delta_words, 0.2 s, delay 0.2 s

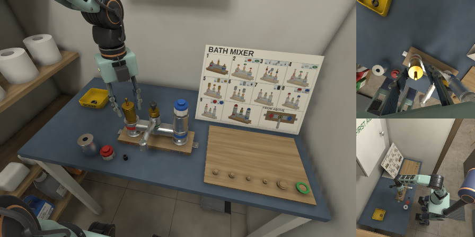R -162 378 424, 0 100 0, 85 0 52, 54. Base. Camera 528, 1 71 70, 100 -2 0

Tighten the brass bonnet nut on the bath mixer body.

R up 1 ccw 54 open 1 B500500500
